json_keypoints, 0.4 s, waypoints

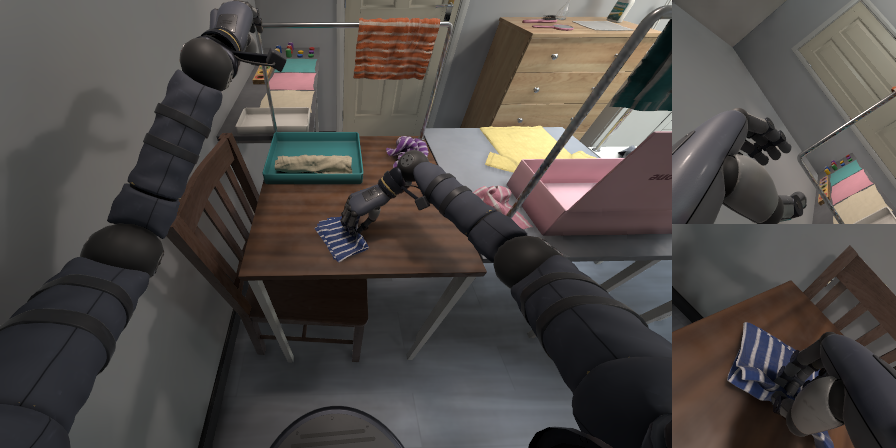R 590 -98 799, -3 15 -99, -20 97 15, 0, tips 16 43 121, 21 58 124, 4 59 124, -13 57 122, -27 59 110. L 807 118 1186, 82 -10 -56, -56 6 -83, 45, tips 15 -17 124, 21 -77 125, 4 -77 125, -12 -78 122, -28 -79 109. Base. Head -4 48. Camera 129 -6 1345, 67 -5 -74, -7 -100 0
{"right": {"points": [594.1, -115.8, 917.1, 592.4, -107.5, 797.0, 588.2, -87.9, 800.1], "thumb": [16.3, 43.1, 120.7], "index": [20.5, 58.0, 124.3], "middle": [4.1, 58.8, 123.9], "ring": [-12.8, 57.2, 121.9], "little": [-27.5, 59.0, 109.5]}, "left": {"points": [708.1, 130.2, 1253.0, 788.8, 120.0, 1159.0, 824.8, 115.8, 1212.8], "thumb": [14.8, -16.9, 124.2], "index": [21.1, -76.6, 125.2], "middle": [4.4, -76.8, 125.5], "ring": [-12.4, -77.6, 121.7], "little": [-27.6, -78.9, 109.5]}, "base": [0.0, 0.0, 0.000], "head": [-0.071, 0.838]}

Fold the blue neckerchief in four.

{"right": {"points": [594.6, -117.2, 918.9, 592.1, -105.9, 799.0, 588.0, -86.6, 802.6], "thumb": [17.3, 52.6, 117.7], "index": [20.7, 50.1, 121.5], "middle": [4.1, 54.5, 123.0], "ring": [-12.8, 55.1, 121.9], "little": [-27.5, 57.1, 109.5]}, "left": {"points": [708.2, 130.1, 1253.0, 788.8, 120.0, 1158.9, 824.9, 115.8, 1212.8], "thumb": [14.9, -16.8, 124.3], "index": [21.2, -76.7, 125.2], "middle": [4.4, -76.9, 125.5], "ring": [-12.4, -77.4, 121.6], "little": [-27.7, -78.8, 109.5]}}
